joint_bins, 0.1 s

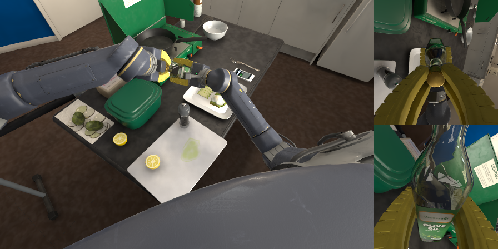R joints 14 25 -8 102 -134 46 -90, 692 -237 196, 82 52 -23, 50 -45 74, 59. L joints 77 12 -85 108 -164 79 130, 600 -164 301, 54 -50 -67, 54 -41 74, 18. Camera 85 -28 732, 50 -22 -84, -40 -92 0

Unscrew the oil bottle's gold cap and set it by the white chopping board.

128 128 128 128 128 128 128 114 128 128 127 128 128 127 152 7
